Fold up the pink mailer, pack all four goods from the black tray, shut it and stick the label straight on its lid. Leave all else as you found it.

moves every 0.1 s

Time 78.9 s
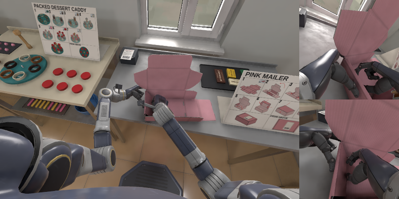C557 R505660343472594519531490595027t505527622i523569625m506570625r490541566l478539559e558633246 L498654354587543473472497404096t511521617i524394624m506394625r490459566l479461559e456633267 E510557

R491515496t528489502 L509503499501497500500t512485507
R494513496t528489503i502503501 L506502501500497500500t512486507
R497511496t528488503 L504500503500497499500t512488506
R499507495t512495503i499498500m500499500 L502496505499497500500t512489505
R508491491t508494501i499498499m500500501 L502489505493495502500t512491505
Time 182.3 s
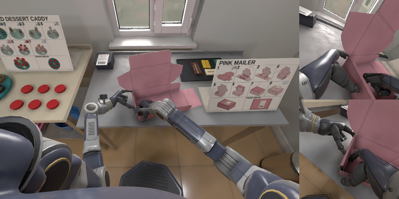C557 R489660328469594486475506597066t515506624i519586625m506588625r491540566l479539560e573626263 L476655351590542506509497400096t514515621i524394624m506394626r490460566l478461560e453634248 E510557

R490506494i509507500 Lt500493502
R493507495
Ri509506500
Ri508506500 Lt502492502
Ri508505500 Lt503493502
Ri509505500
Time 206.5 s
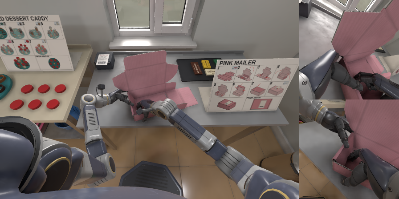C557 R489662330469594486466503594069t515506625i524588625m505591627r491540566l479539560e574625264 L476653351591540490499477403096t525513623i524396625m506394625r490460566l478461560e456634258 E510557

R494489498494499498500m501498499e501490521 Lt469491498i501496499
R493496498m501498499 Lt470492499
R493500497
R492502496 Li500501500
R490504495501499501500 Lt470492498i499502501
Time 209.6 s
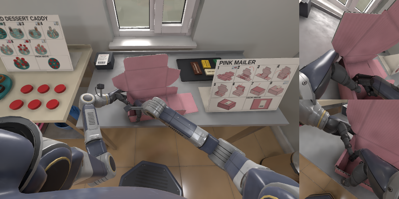C557 R481659328470594483478510597069t515505624i518589625m506589626r491540566l479539560e568624270 L475653351591540489498477403096t517515622i524394624m506394625r490460566l478461560e456634259 E510557

Ri508497500 Lt477483501
Rt501501500 Lt477483501
Ri509497501 Lt477482501
R496501495501497502500e503500498 Lt477482501
R500502496502499503500i510497501 Lt477481501
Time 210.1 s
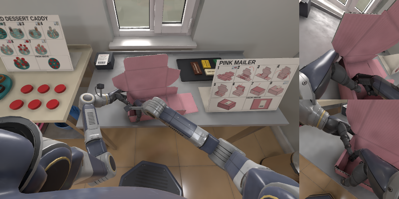C557 R482659328470594484478509597068t515506624i520589625m506589626r491540566l479539560e569624269 L475653350591540489498477403096t518514622i524394624m506394625r490460566l478461560e456634259 E510557

R503504496503499503500i509496500 Lt476481501
R504506496503499502500i508496500 Lt475481500
R502509496503499501500
R501511496i504496500
R499513496t499500500i502496500
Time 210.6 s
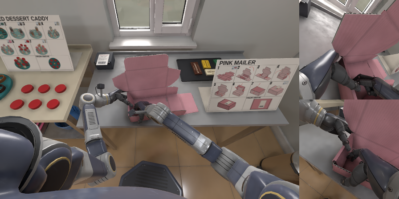C557 R485662328467594490480503598068t516506624i529588625m507589626r491540566l479539560e571627263 L475653351591540489498477403096t517512623i524394624m506394625r490460566l478461560e456634260 E510557

R498513497
R497511497i501498500 L501506499499500502500
Ri500499500 L497501500493499502500
Ri499500500 L494496500491501501500
Rm499499500 L491493500492503501500
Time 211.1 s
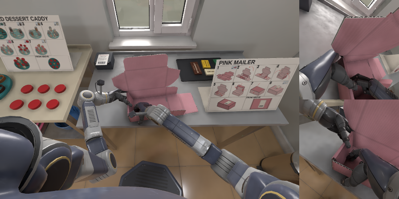C557 R484664328467594491479502598068t515505624i529585625m507590625r491540566l479539560e570627261 L474651350591539484499464407096t507506624i524394624m506394625r490460566l478461560e456633263 E510557

Ri498501500 L489495497499504501500t487491499
L490499494507505501500t490495498m500501500
R502507497t499501500i498502500m498497500 L492504494508505501500t492499498
Ri497502500m497497501 L495508496506505501500t491502498
Ri497502500m497497501 L497510497505505501500t489504497i500502501m500503500
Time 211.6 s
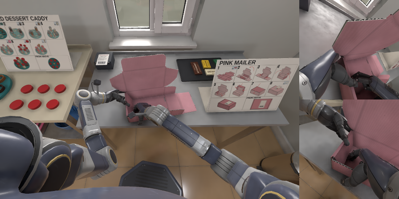C557 R484664327467594490478502598068t515505624i525587625m508590625r491540566l479539560e570627261 L472651348590538480494466406094t514502626i524393624m506392625r490460566l478461560e457633264 E510557

Ri497502500m497496501 L497512497504505502500t487505496
L498512497503504501500t484505496i500502501
Lt481505496i500502501m500502501
Ri501500500m497496501 Lt477505496
Rt499501500 Lt475504495
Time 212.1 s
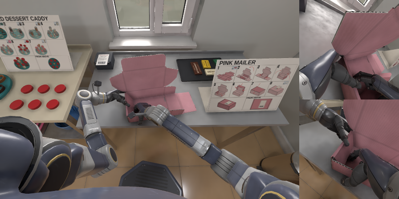C557 R484664327467594491478502597069t515505624i522589625m507589625r491540566l479539560e570627261 L471653349589540478491469405096t522508624i524395625m506394625r490460566l478461560e456633266 E510557

Lt476505495
R502508499i501500500m496496501 L498505495501499501500
L498503495500497501500t479505495
R501509498i501500500 L498501496500495500500t480506495i500499500m499500500
R501510498 L499500496500494499500t481506495m500499500
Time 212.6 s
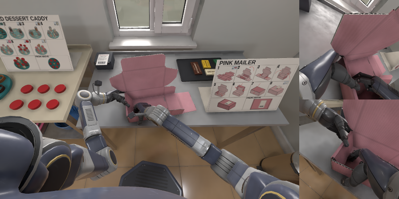C557 R483664327467594491478501597068t515505624i524588625m506588625r491540566l479539560e570627261 L472653349590540483497466406096t516510624i524395625m506395626r490460566l478461560e456633263 E510557

L499495498495494499500t484506495
L498489501489495500500i500499500
L494488503490502500500t492504497
L492491504494510500500t500501500
Rm498498501 L493497501501512500500t510498503m500502500
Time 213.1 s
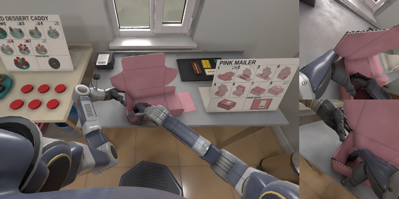C557 R484664327467594491478501598067t514505624i524588625m506587625r491540566l479539560e571628261 L470648349590537477497453412096t501516619i524395625m506392625r490460566l478461560e457632270 E510557

L494502497508510500500t512497504
L496503497507506500500t511497503m500502500
Rt500502501 L499501498503502500500
Rm498499502 Lm499503500
Rt501501501
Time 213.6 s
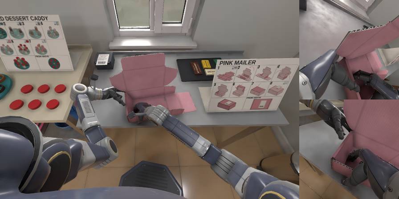C557 R483664327467594491478501597067t514506625i524588625m506587625r491540566l479539560e570627261 L468649348588539472488460409096t515512623i524394624m507392625r490460566l478461560e456631272 E510557

Rt501501500i500499501
Rm498500502 L500501499501499500500m500504501
Rt500500499 L501504496504496500500
Rm498501501 L501506494507494499500
L500508495505497499500
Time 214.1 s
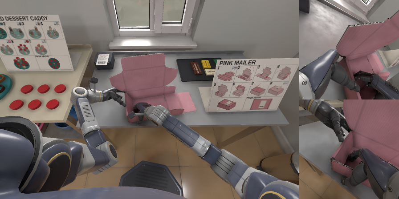C557 R483664327467594491478501598066t515506624i524587626m506587625r491540566l479539560e570628261 L468650348589540478492466406096t515512623i524394624m507394625r490460566l478461560e456632267 E510557

Rt500499500i500500499 L500510496502500500500
Rm498501501 L501510498502501500500i499499500m499503500
R501509498i500501499 L502510498
R500504498496499499500 L502507498501501500500t494498501
R500499499m498502502 Lt492496501
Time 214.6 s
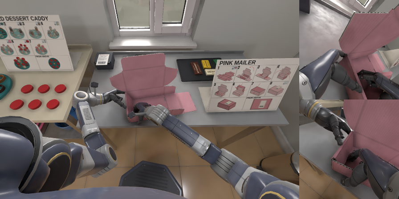C557 R484664327467594490477502597068t515505624i524588625m506588625r491540566l479539560e571627262 L468654348589540479491470405096t521516622i523393624m507394625r490460566l478461560e456633266 E510557

R498494499495499499500 Lt491494501i500501500m498502501
R497490499494499499500 Lt495494501
R497488499494499499500m501500499 L501500498t498496501
R496490499495500498500 Lt498496501
R493495499496500499500m502499499 Lm500502501
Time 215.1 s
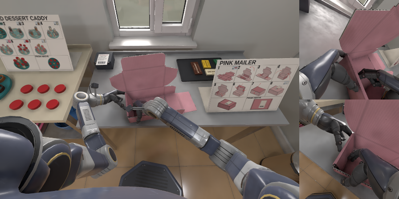C557 R482659326470593481477512596069t515505624i524588625m505589626r491540566l479539560e569624269 L468655347589540479491470405096t511511623i523394624m505394625r490460566l478461560e456633265 E510557

R491499498 Lt499498501
R490502497501500500500t500501500i500500501e497497505 Lt501499501
R491504497503500501500i501500501 Lm500502500
R492505496503500501500 Lt505500500
R492505496502499501500 Lt506500500m501502500
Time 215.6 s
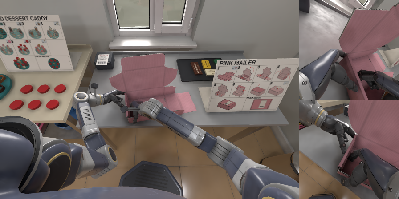C557 R477660326469593483477510597068t515505624i522587626m506588626r491540566l479539560e567623271 L468655347589540479491470405096t509511623i523394624m506394625r490460566l478461560e456633265 E510557

R494504496501499500500 Lt507500500
Rt500502501 Lt507499501m501501500
Ri502501500 Lt507499501
Ri503501500 Lt509498501
Rt500502500
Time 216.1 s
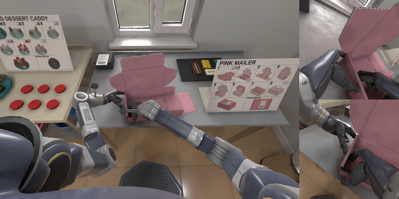C557 R476660325469594484477509597068t515505625i523588626m506588626r491540566l479539560e567623271 L468655347589540479491470405096t511512622i523394624m507394625r490460566l478461560e456633265 E510557

Lt510498501
Lt510499501m500501501
Ri503501500 Lt510499500
Ri503501499 Lt511498500m499501500
hold
R498501498 Lt511497501m499500500
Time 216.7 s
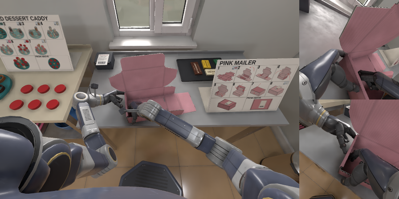C557 R476660326469594484477510597067t515506625i523588625m506588626r491540566l479539560e567623271 L468655347589540479490471405096t514513622i523394624m506394625r490460566l478461560e456633265 E510557

R498498498494499499500i503501500 L503499499505501500500t511496501
R499494498487499498500 L504501499511503499500t509496501
R499491499484499497500t500501500 L505502498514504498500t510496501
R498490499484499497500 L505503498515504498500t504496502
R496492498490498499500 L504502498510502499500t504495502
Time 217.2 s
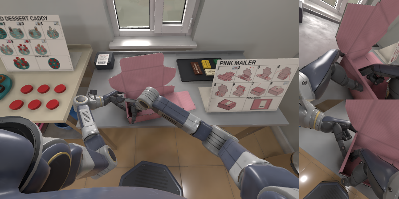C557 R477657325474589462479533592069t515505624i523590625m506588626r491540566l479539560e564618280 L469656346589542481483491402096t525515621i523394624m506394626r490460566l478461560e456633264 E510557

R494495497 L504502498504500499500t500494502
R493498496i504498501 L505501499502500500500t501493502
R492499496500499501500 L506501499502499500500t499492502
R493501496502499501500t501501500i505498501 Lt498491503
R494504495503498502500 Lt495490503
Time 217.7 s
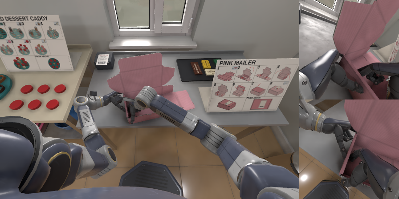C557 R475657325475590464480532593069t514504624i522587626m506588626r491540566l479539560e562617281 L469656346589542480481494402096t525518619i523394624m506394626r490460566l478461560e456633265 E510557

R495506495504497503500 Lt493490504
R495508494504497503500t501503500i506500500 Lt496490504
R495510494504498502500t501504500i507501500 Lt494489504
R495511494504498502500i507502500 Lt498489504
R495510494503497502500t500504500 Lt496489504
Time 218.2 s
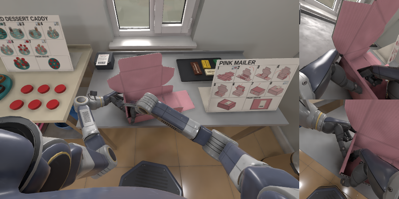C557 R475660325472592473480522595067t516505624i523586625m506588626r491540566l479539560e563620277 L469656347589542480481494402096t521518620i523394624m506394626r490460566l478461560e456633265 E510557

R495510494503497502500i507503500e504504495 Lt498489504
R497508494i507503500e504502497 L502502500t496489504
R499504495i507504500e502501497 L501502499t499489504
R500503497499497501500t499502501 L500502499t497489504
R502502498i505503500 L499501499t499490503
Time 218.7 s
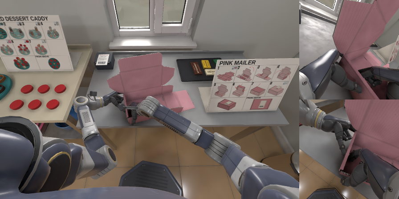C557 R477662325471592475479519596067t516507624i527588625m506588626r491540566l479539560e566621274 L468656346589542481482494402096t520516621i524394624m506394626r490460566l478461560e456633265 E510557

R505501499t498501501 L499500499500499501500
R507500500 L501500500t498492502
R506500500i500499500 L501500500501499500500t500494502i500502501
Rt499500500i498499500 Lt498497501
Lt500498501i500503501
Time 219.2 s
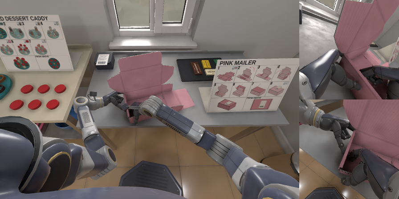C557 R479662325471592474477520595067t514507625i528590625m506588626r491540566l479539560e567622273 L468657346589542481482494402096t518510623i524392623m506394626r490460566l478461560e456633264 E510557

Ri497499500 Lt498498500
Ri497499500 Lt501499500i500504501
Rt500499500i497499500 Lt499498500i500504501
Rt500499499i498499500 L501499498i500506502
L502499498t502499501i500507502
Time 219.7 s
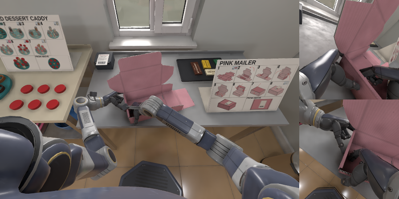C557 R479662325471592474477520595068t514505624i524589625m507588626r491540566l479539560e567622273 L468657346589542482483494402096t517509622i524394624m506394626r490460566l478461560e456633264 E510557

Lt502499501i499508503
Rt501500500 Li499509502
Rt501501500 Lt500499500i499509502
Lt501499500
Rt501501501 Lt500498500i500508502
